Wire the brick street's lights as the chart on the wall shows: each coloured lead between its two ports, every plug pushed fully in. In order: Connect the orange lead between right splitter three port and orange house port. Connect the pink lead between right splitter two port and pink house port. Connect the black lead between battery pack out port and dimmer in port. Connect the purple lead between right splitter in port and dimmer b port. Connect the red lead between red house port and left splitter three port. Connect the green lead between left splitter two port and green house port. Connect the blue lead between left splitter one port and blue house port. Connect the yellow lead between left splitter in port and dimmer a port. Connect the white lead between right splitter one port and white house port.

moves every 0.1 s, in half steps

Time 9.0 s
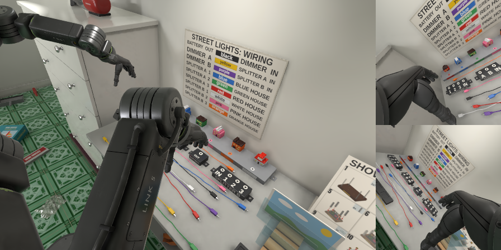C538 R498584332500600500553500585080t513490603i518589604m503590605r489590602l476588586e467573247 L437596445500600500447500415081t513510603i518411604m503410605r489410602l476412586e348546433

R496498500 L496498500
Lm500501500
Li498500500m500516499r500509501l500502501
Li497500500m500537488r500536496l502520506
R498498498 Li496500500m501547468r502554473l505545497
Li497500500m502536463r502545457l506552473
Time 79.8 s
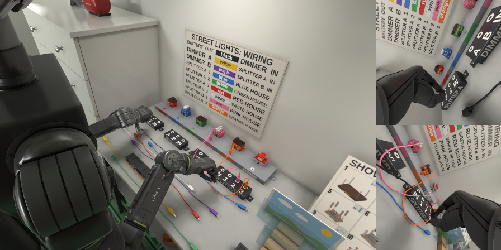C538 R527652368552583481572469561001t513530604i513550605m505538552r491536547l482535543e459639294 L453653453485583553434531432000t512469603i515460605m505463557r491465551l482466546e376636385

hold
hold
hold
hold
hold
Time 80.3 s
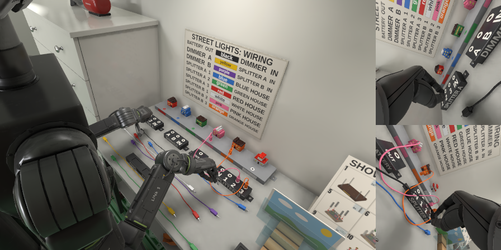C538 R527652368552583481572469561001t511531605i513550605m505538552r491536547l482535543e459639294 L453653453485583553434531432000t512469603i515460605m505463557r491465551l482466546e376636385

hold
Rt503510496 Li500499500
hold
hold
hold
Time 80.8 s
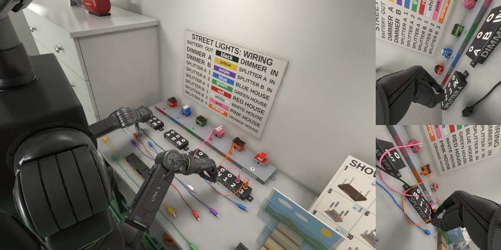C538 R527652368552583481572469561000t512531604i513550605m505538552r491536547l482535543e459639294 L453653453485583553434531432000t512469603i515460605m505463557r491465551l482466546e376636385

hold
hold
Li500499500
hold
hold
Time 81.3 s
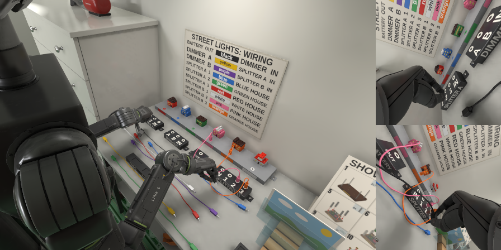C538 R527652368552583481572469561001t513530604i513550605m505538552r491536547l482535543e459639294 L453653453485583553434531432000t512469603i516460605m505463557r491465551l482466546e376636385

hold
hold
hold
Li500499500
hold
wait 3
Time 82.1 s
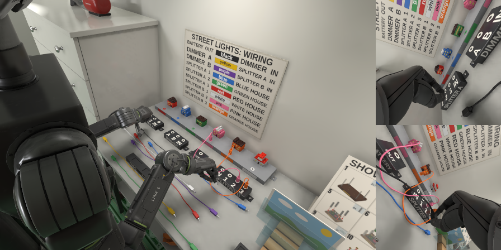C538 R527652368552583481572469561001t512530604i513550605m505538552r491536547l482535543e459639294 L453653453485583553434531432000t512469603i516460605m505463557r491465551l482466546e376636385

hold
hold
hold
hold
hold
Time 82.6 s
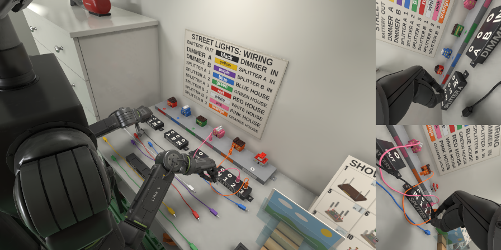C538 R527652368552583481572469561001t513530604i513550605m505538552r491536547l482535543e459639295 L453653453485583553434531432000t512469603i516460605m505463557r491465551l482466546e376636385

hold
L496500494m500500501
L492504492502500504500t500502500i499493501m500500502r500500501l500500501
L488516488506498514500t500510501i498482503m500500504r500501503l500501502
L484532488511498528500t500514501i499479502m500500505
L482550496509498540500t500511500i498483500r500501503l500501502
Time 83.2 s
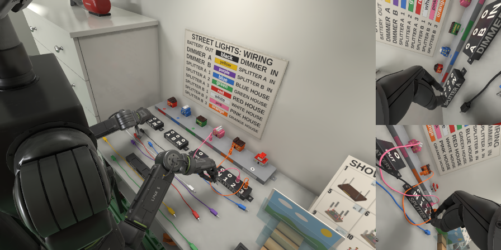C538 R527652368552583481572469561001t513530604i513550605m505538552r491536547l482535543e459639294 L451655452481582554433530432004t512474604i514452607m505463560r491466553l482467548e375636383

L478560506501500546500t500506500r500500502
L478554514491502544500t500501500i499498498l500500501e524506514
L482540516485502538500e526506518
L488526512483502528500e528506509
L492514508486502520500t501499500i500501500e524506504
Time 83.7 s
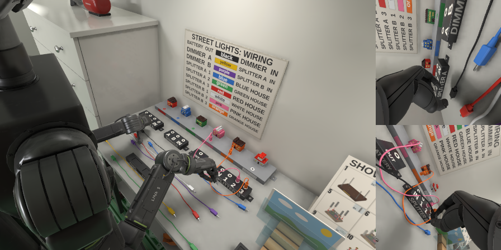C538 R527652368552583481572469561001t513530604i513550605m505538552r491536547l482535543e459639294 L447665454458575552427506432017t512481604i513440605m505463563r491466555l482467550e380637386

hold
L498500500
L500498498498500502500t500499501i499501500
hold
Lt500499500
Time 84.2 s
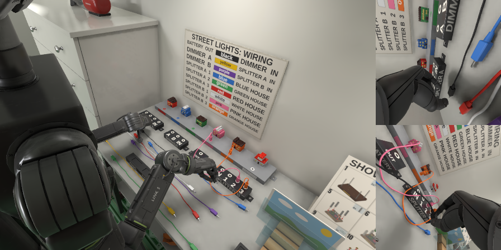C538 R527652368552583481572469561001t513530604i513550605m505538552r491536547l482535543e459640294 L446666455455574549427500432016t513480605i513441605m505463563r491466555l482467550e382638385

hold
hold
L498504500
L498510502500498500500
L498516502
L500520500
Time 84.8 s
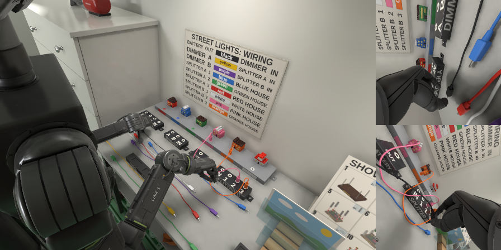C538 R527652368552583481572469561001t513530604i513550605m505538552r491536547l482535543e459640294 L446667455454574549427500432015t513480604i512441605m505463563r491466555l482467550e382638385

L500522500
L498522498t500498500i500503500
L498518498t500496500i501505500
L500514498i501506500
Lt500496500i501505500
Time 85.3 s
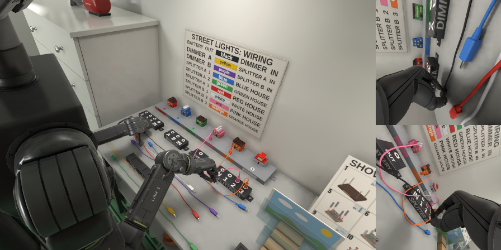C538 R527652368552583481572469561001t513530604i513550605m505538552r491536547l482535543e459640294 L446671455454574549427500431009t513476604i513446605m505463563r491466555l482467550e382638385

Lt500497500i500505500
Lt500497500i500505500
Lt500497500i500505500
Lt500496500i501506500
Lt500499500i501503499
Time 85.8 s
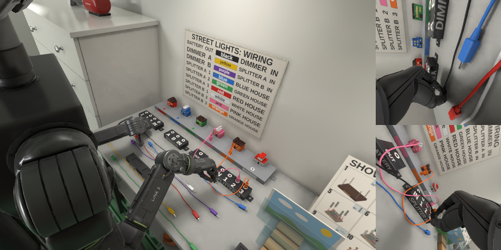C538 R527652368552583481572469561001t513530604i513550605m505538552r491536547l482535543e459640294 L446672455454574549427500432004t513473605i513452606m505463563r491466555l482467550e382638385

Lt500495498i501507497m500500499r500500499
Lt501490496i502510495m500500497r500500497l501500498
hold
Lt501489497i501509497m500500497
Lm500500497r500500498l501499498
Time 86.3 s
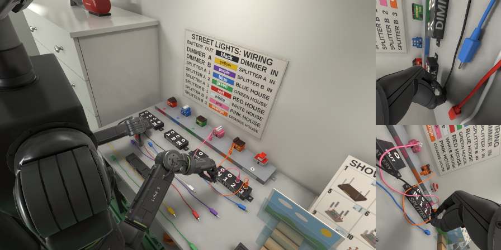C538 R527652368552583481572469561001t513530604i513550605m505538552r491536547l482535543e459640294 L446672455454574549427500431002t513472604i514452605m505463559r492466553l482467548e382638385

R498498498504500500500 L500494496502500494500r500500498
R498496498510500500500 L504486492504498486500t501491497i502510496m500500497r500500498l500500498
R494494500522498498500 L510474484504498474500e480494494
R492494504534496497500e503498462 L516462476503498464500m500500497r500500498l500500498e470492499
R488492510544494499500e521498450 L523450468503498456500e468492493
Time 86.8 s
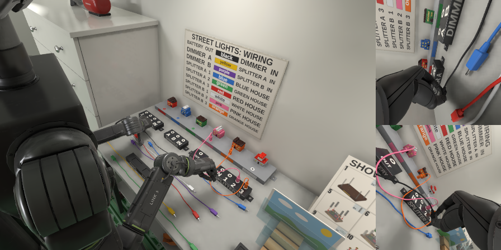C538 R526651369553584492572461558001t513530604i513550605m505538552r491536547l482535543e458639292 L448668453464579549429511431003t513473604i514453605m506463555r492466550l482467545e380637384

R484492520550494501500e539496445 L529440461501498450500e474494482
R483492532552492505500e551494455 L537434455499498448500m500499498r500499498l500499499e474494488
R481492544552492509500e545494471 L541432449495500448500e478494490
R483494554550490513500e548494485 L543438447493500448500e482494492
R485494562548490517500e538496501 L545446445489502448500e484496500
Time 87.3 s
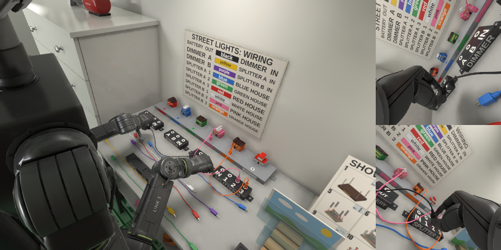C538 R523650378548584524571446545001t513530604i513550605m505538552r491536547l482535543e466639285 L457656444494588548437534430003t513473604i514453605m506462553r492466548l482466544e375636382

R487496566546488521500e528498513 L547458447485502448500e490498496
R489496570546488525500e530498521 L551468451481502450500e498500492
R491498572543488529500t501511497e536496525 L557480457479502450500e504502504
R493498574541488531500e539494529 L563490463475504452500e512502510
R493498574537488535500e549492533 L571496471473504454500e522506510
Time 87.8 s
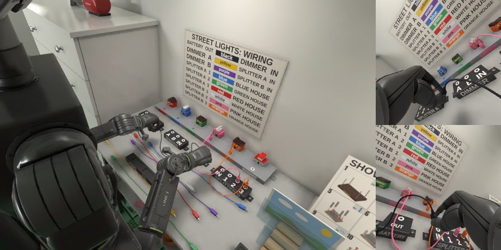C538 R520650393530580551578448535001t512530605i513550605m505538552r491536547l482535543e473638289 L469651435524590536450543425003t513473604i514453605m506462553r492466548l482466544e375636382

R493500572533488539500e549490535 L576500477469504457500e530508515
R497500570529490543500e547490539 L578502483465504459500t502490497i501509497r500499499l500499499e535508527
R501500564525490546500 L576504489463504461500e535506533
R507498558521490548500 L570508495461504463500e537504533
R511498550517492550500 L566512503459504465500
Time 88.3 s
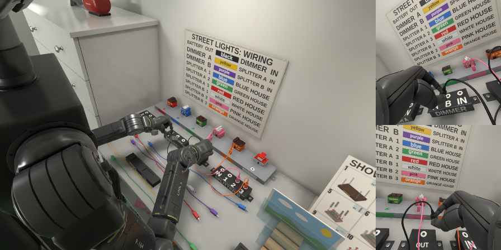C538 R520650406506575566588465532001t512530605i513550605m505538552r491536547l482535543e481636296 L484652431547587516458538417003t513473604i513453605m506462553r492465547l482465543e381637386

R515498540513494552500 L558514511457504469500
R517498532509494552500 L552516519453504473500
R516502522505496546500 L545516527452502475500
R514510514503498540500 L537516531452502477500
R510522506501498528500 L529512531454500481500
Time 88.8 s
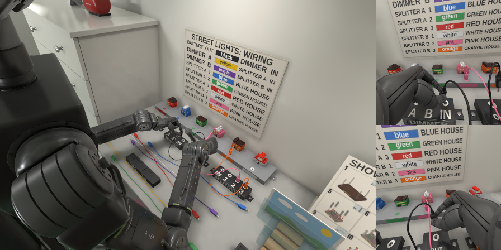C538 R522651413478568570594495534001t512530605i513550605m505538552r491536547l482535543e489632302 L496655435564575487462516409003t513472604i513453605m506462553r492465547l482465543e388637394

R504532502 L521508528458500485500
R500532500 L512504520468500489500
R498528498 L508504512478500492500
L504502506486500496500
hold
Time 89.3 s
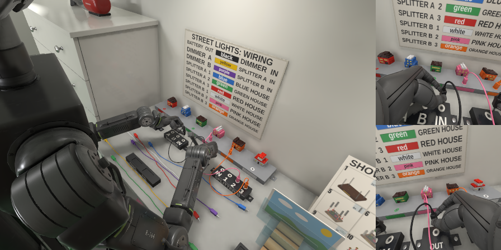C538 R522656413474567570594500535001t512530605i513550605m505538552r491536547l482535543e490632302 L499656438569567473463501407003t513472604i513453605m506462553r492465547l482465543e390636400

R500502498
L500498498500500500500
hold
hold
R494502494512500498500 L498502494502500500500
R488508492522500494500 L496506490
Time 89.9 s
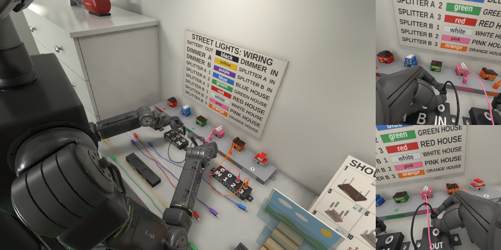C538 R522657413475566571594498535001t512530605i513550605m505538552r491536547l482535543e489632302 L499657438569567473463501407003t513472604i513453605m506462553r492465547l482465543e390636400

R486512490526500492500 L494510486502500500500
R486514490526502492500 L494512486502500500500
R490514492t503511496 L496514490
R494514496 L498514494
R496514498504500498500 L500512498
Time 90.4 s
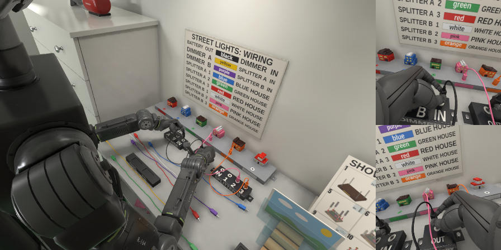C538 R520659412478557579594490533001t512530604i513550605m505538552r491536547l482535543e483635299 L498659436569567473463501407003t513472604i513453605m506462553r492465547l482465543e389636398

R498512498 L500512498
R498512498 L498510498
R498508498 L498508498
R500506498 L498506498
hold
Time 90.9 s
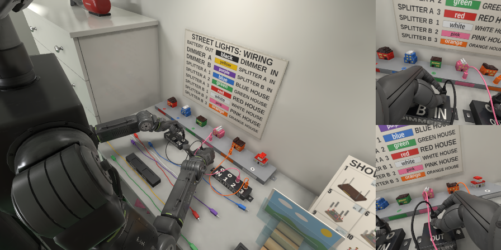C538 R520661412478556580594489533001t512530604i513550605m505538552r491536547l482535543e482635299 L498661436569567474463501407003t514472604i513453605m506462553r492465547l482465543e389636398

hold
hold
R498502498t502514495i502487496m500499501 L500502498t501487496i502513495
R496504498t503523489i504478490r500500501 L500504496t502478491i504522489m500500501r500500501l500500501
R496508498t505530484i506471485 L498506496t503471486i506529483
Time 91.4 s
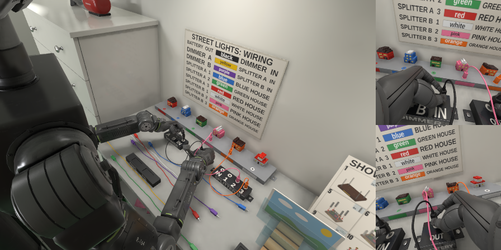C538 R520661412478556580594489533000t513531604i513550605m505537553r491536548l482535543e482635299 L498662436569567474463502407002t514472604i514453605m506462553r492465547l481465543e389636397

R496510498t505530484i506471484r500501500 L498510496r500499500
R498514498 L498512498m500500499
R498516500i506470484 L500516498i506529483l501500499
R498516500 L500516498
L500514498
